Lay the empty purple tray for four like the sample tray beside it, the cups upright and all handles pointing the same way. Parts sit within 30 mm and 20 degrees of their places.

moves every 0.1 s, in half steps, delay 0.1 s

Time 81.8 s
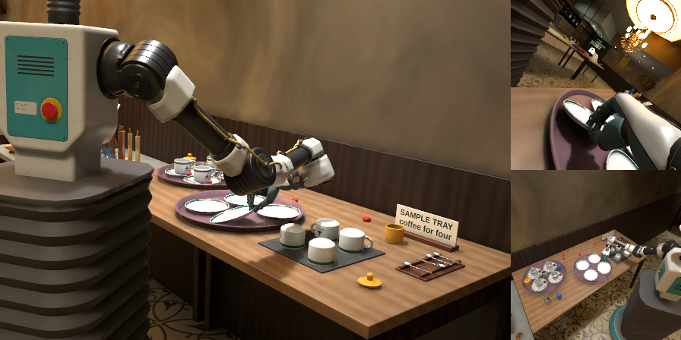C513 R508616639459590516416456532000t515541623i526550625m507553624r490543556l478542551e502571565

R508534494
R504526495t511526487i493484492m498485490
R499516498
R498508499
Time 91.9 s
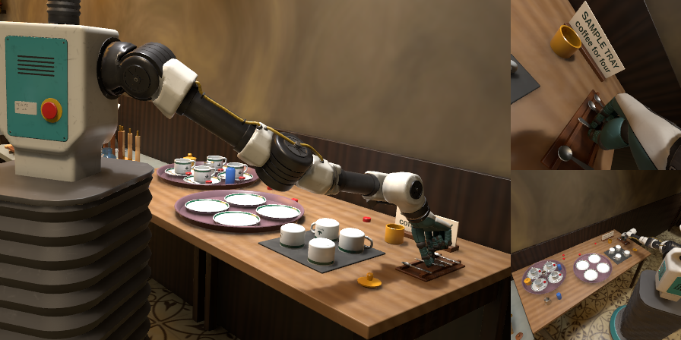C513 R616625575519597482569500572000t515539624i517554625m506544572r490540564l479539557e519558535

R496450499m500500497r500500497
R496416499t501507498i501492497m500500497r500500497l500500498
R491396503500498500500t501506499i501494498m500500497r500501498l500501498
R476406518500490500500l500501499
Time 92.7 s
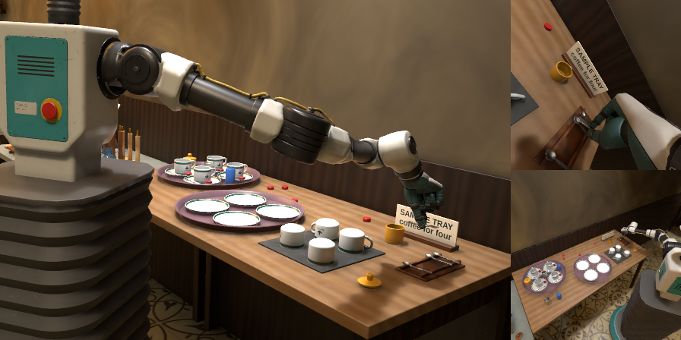C513 R607601584522596484559500581000t515539625i516555626m506544567r490541559l479541554e525539517

R417494581502466501500r499501499l500500499
R417496581500466500500
R417496579500466500500t501506498i500494498
R417496581502466501500m500500501r500500501l501500501
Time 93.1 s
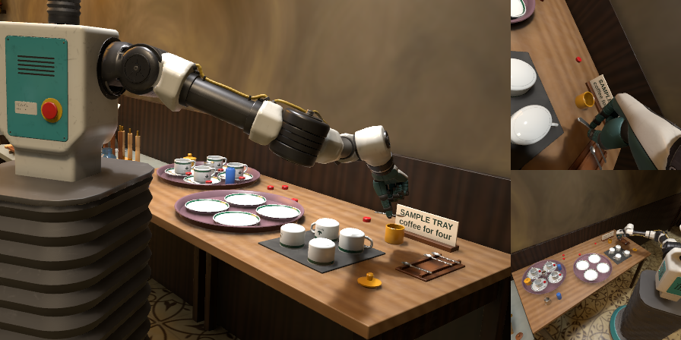C513 R592601600524596489540501592000t515539625i517554626m506544566r490542559l478541553e524543518

R419496582500466500500
R419498582500466500500
R419498582499466502500
R419496582501466502500
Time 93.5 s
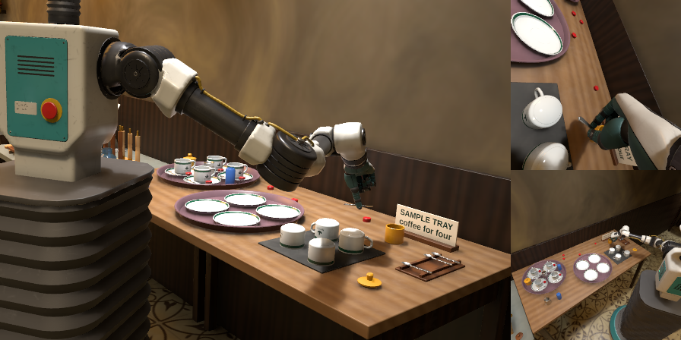C513 R575601617526596495516500599000t515539625i516555626m506544567r490542560l479541554e519557527

R419496582502466501500
R419498580500466500500
R419498580500466500500
R419496582500466500500
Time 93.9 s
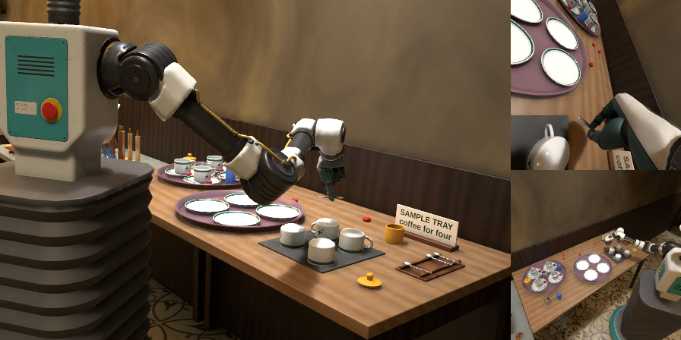C513 R557601637526597503488500599000t515539625i516555626m506544567r490542560l479541554e508571548

R419496580500466500500
R421496581500466500500
R419496580500466500500
R420496578500466500500
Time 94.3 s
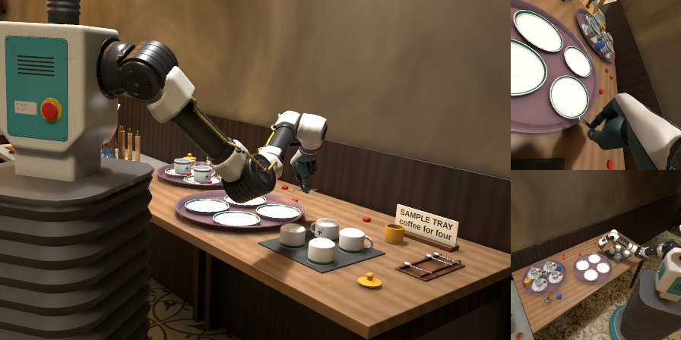C513 R542601653524597508466500594000t515539625i516555626m506544567r490542560l479541554e500574562

R419496580502466501500
R421496581502466501500
R425496575500468500500
R451494546501480498500
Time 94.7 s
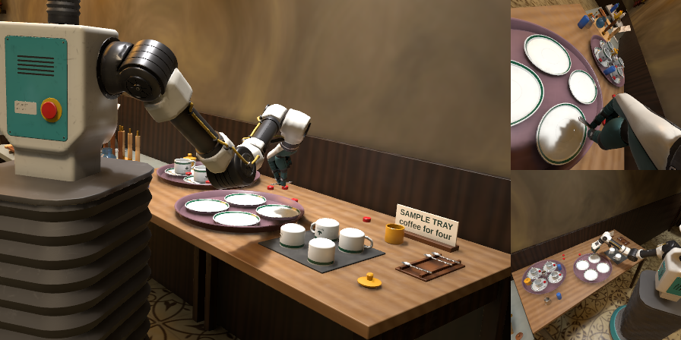C513 R525601671521597514444500583000t515539625i516555626m506544567r490542560l479541554e489571580

hold
R497496497500500500500
hold
hold
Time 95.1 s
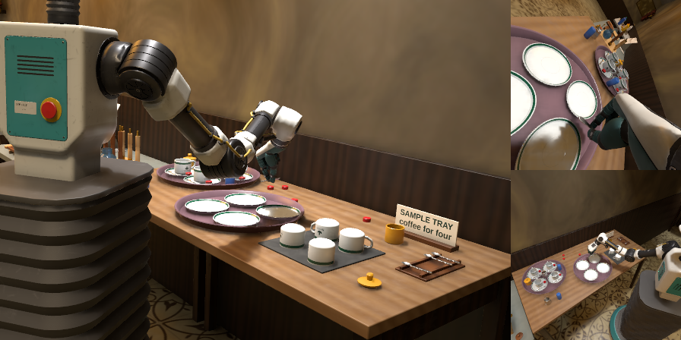C513 R519601677520597516436501577000t515539625i516555626m506544567r490542560l479541554e485569586

hold
hold
R500498500
hold
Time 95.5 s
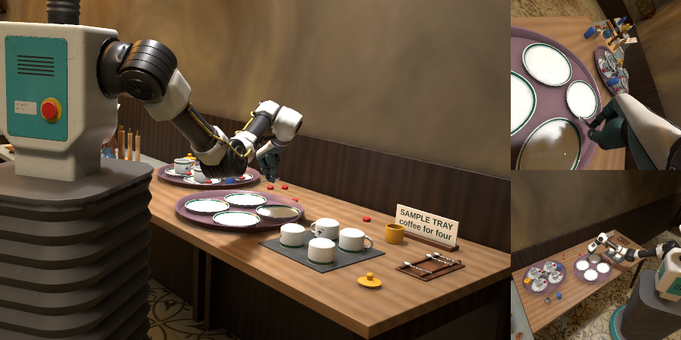C513 R519601677520597516437500577000t515539625i516555626m506544567r490542560l479541554e485569587

R501498498
R499496498
hold
hold
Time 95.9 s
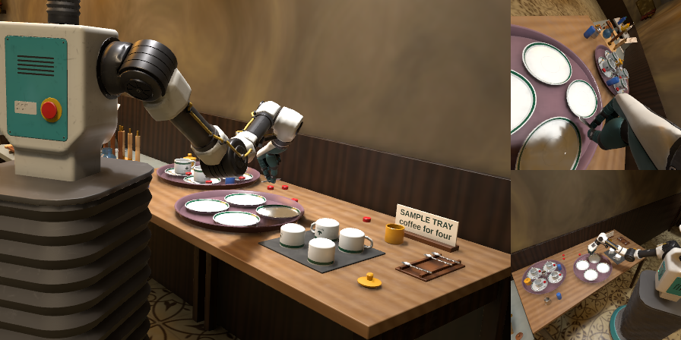C513 R520602677520597516437500577000t515539625i516555626m506544567r490542560l479541554e486568587

R499528498
R499560496
R497572495
R497562497502500501500
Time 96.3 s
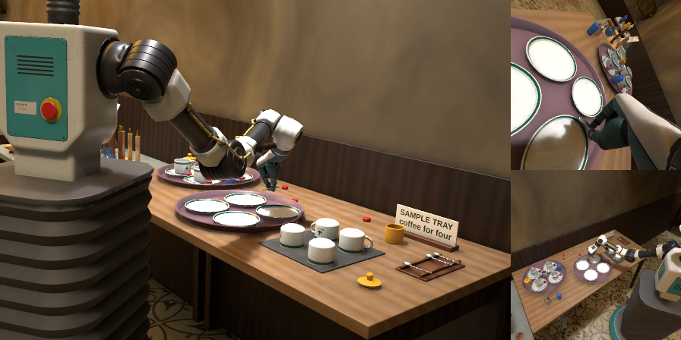C513 R520610676520597516437501577000t515539625i516555626m506544567r490542560l479541554e485570586

R496552499
R498542499
R498528499
R496516499
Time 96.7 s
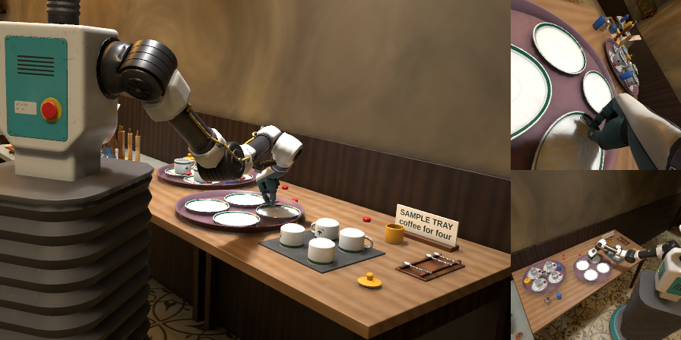C513 R520621676520597516437500577000t515539625i516555626m506544567r490542560l479541554e484571586

R496506499
hold
hold
Rt500503499i500497499
Rt500499500i500499500
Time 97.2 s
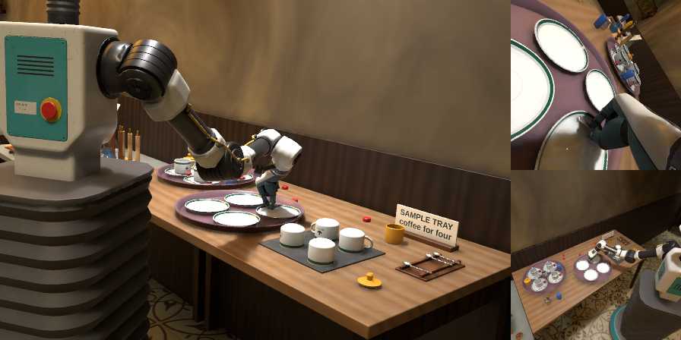C513 R520623676520597517437500577000t515539625i516554626m506544567r490542560l479541554e484571586

Rt500498500i500502500
Rt500496500i499504500
Rt500494499i499509499m500500502r500499502l500499501
Rt500495500m500499503r500500502l500499503
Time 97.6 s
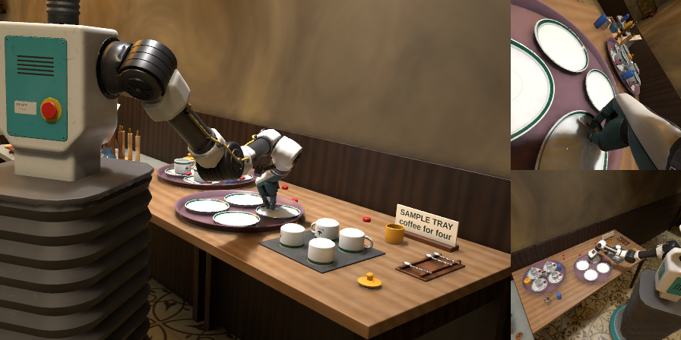C513 R520623676520597517437500577000t515536625i516555626m506544567r490542560l479541554e484571586

Rt500498500i499508499m500499504r500500502l500498503
Rm500499504r500500502l501499503
R499484498t500502500i500502500m500500504r500499504l501500503
R499460498t501507498i501495499m500500501r500499502l500500501
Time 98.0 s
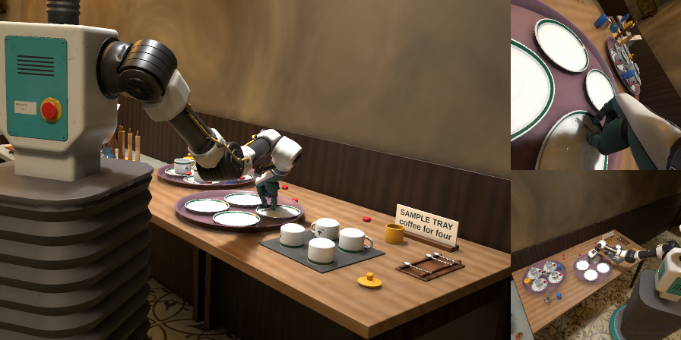C513 R520623676520597517437500577007t515532624i515564625m506543572r490541562l479539558e484571586

R501430498t501508498i501492499m500500497r500500498l500500498
R502406494500502500500
R513408485499508502500t499493501i499503501m500500502r500500502l500500501
R530432469500516508500m500500502r500499503
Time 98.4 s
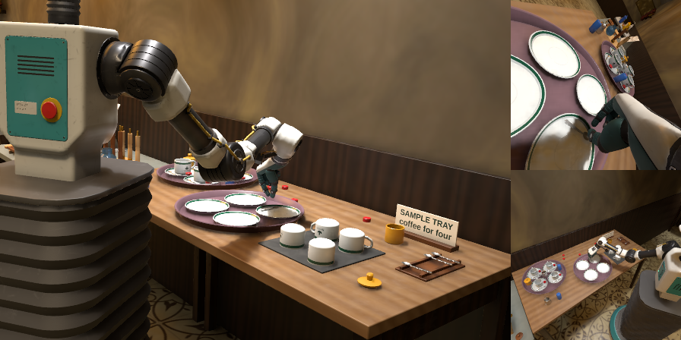C513 R520611676520597517437500578000t516539623i516558624m506543571r490541562l478539557e485570585

R547462454498524512500m500500502r500500502
R562484441500532515500m500501501r500500501
R567494437500536515500
R569496437500536515500
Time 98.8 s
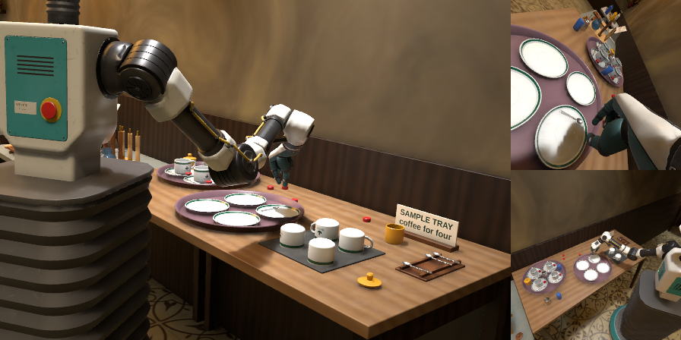C513 R529602667515598513451496587007t515531624i515563625m507543573r490540565l478539559e493571577

R569496437499536516500
R568496435499536516500
R568496435500536515500
R570496436500536515500
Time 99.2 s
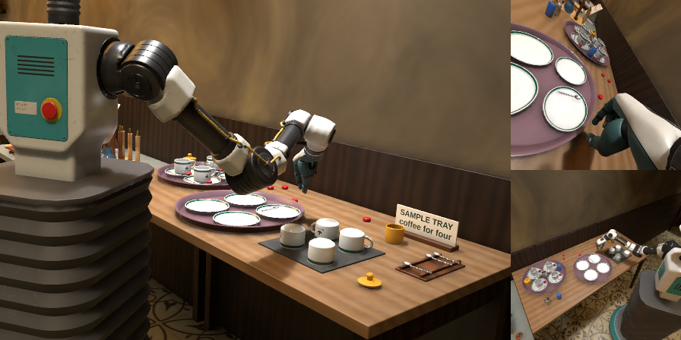C513 R546602652506599509480492598008t515531624i515563625m507544574r490540566l478539559e506569559

R570496436500536515500
R568496435500536515500
R568496433500536515500
R570496434500536515500
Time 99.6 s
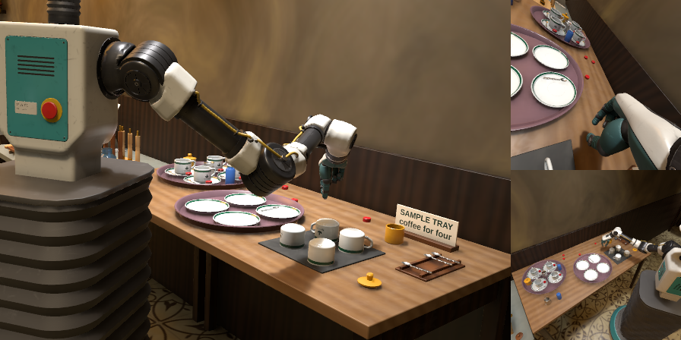C513 R561602639497600509507491599008t515531624i515563625m507544574r490540566l478539559e514564546

R570496436500536515500
R568498433499536516500
R568496435500536515500
R568496435500536515500
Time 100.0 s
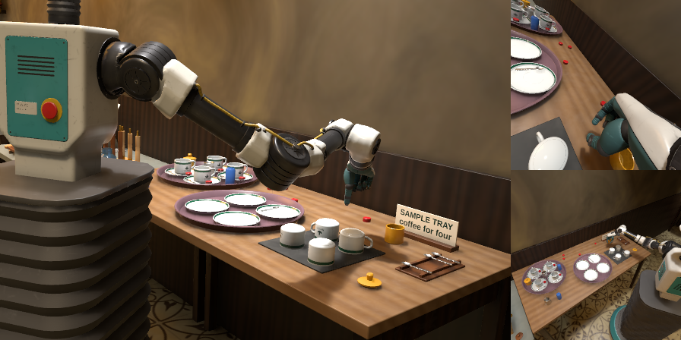C513 R574602627488599510531494595008t515531624i515563625m507544574r490540566l478539559e519558539

R568496435500536515500
R568496433500538515500
R551496449499528510500
R523496473498514506500
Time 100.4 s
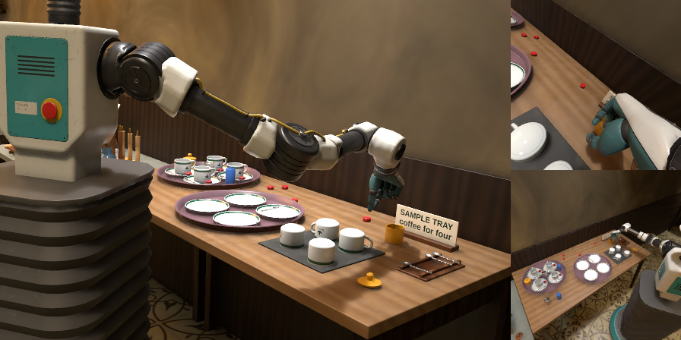C513 R589602613481597515556498583008t515531624i515563625m507544574r490540566l478539559e522552535

hold
hold
hold
hold
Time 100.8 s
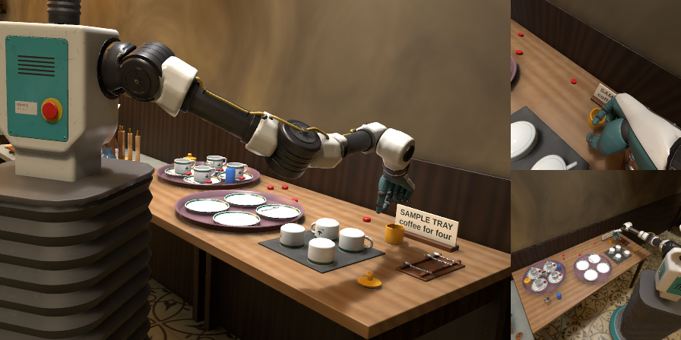C513 R592602610479597515561501579008t515531624i515563625m507544574r490540566l478539559e523551536

B501500499
R496496499 B506497491
B517491475
B528484459
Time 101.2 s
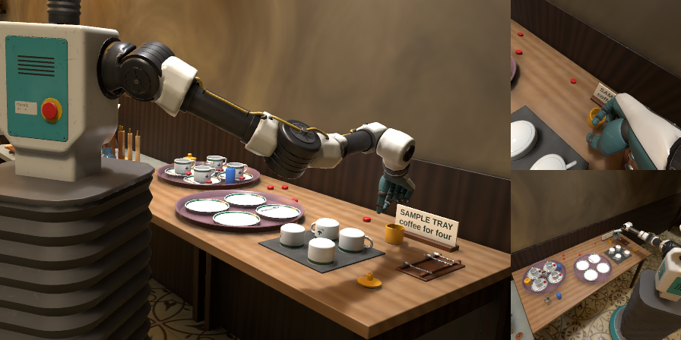C513 R593601608479597516561500579008t515531624i515563625m507544574r490540566l478539559e523551535

B535479448
B538477444
B536479447
B530483455
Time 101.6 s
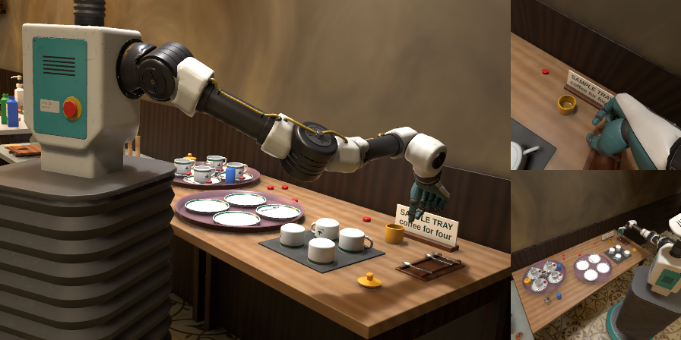C513 R616602589482597519574501568008t515531624i515563625m507544574r490540566l478539559e535551527

B520489469
B509495486
hold
hold
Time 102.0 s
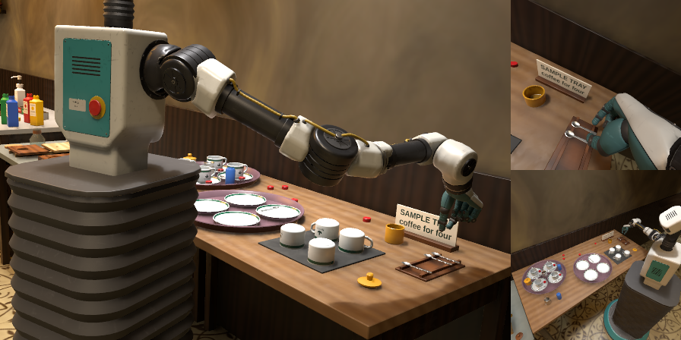C513 R625602578483597520579501562008t515531624i515563625m507544574r490540566l478539559e539550523

hold
hold
hold
hold
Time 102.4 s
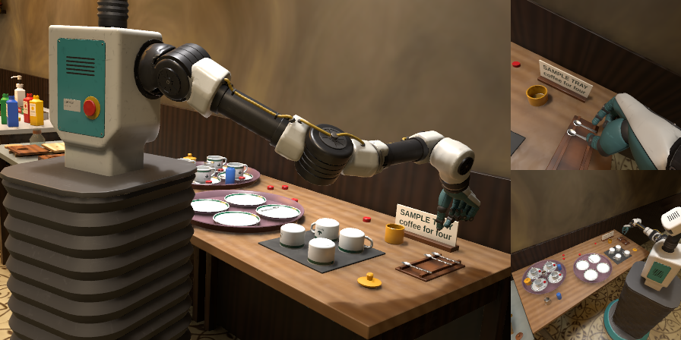C513 R624602578484597520578501562008t515531624i515563625m507544574r490540566l478539559e538551524

hold
hold
R492524500501498498500
R492556500501494498500
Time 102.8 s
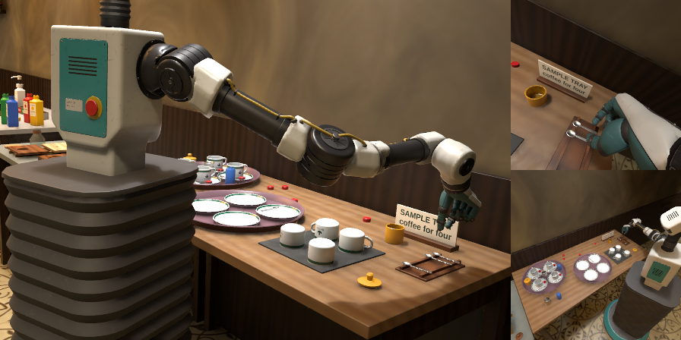C513 R624602578483597520578501562008t515531624i515563625m507544574r490540566l478539559e538551524

R494570500
R496562501500498500500
R495536503
hold
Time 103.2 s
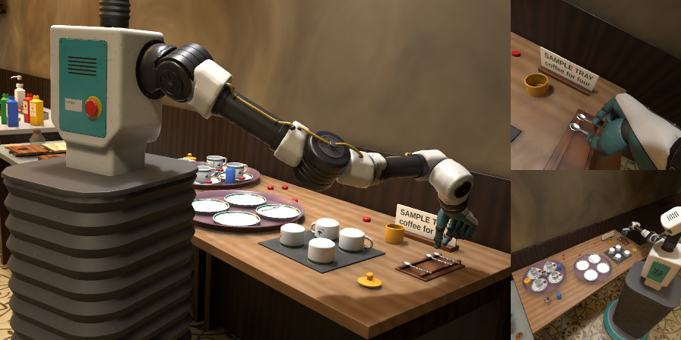C513 R624615578483597520577500564008t515531624i515563625m507544574r490540566l478539559e537556531

R494494498
hold
R494498498
R494518505
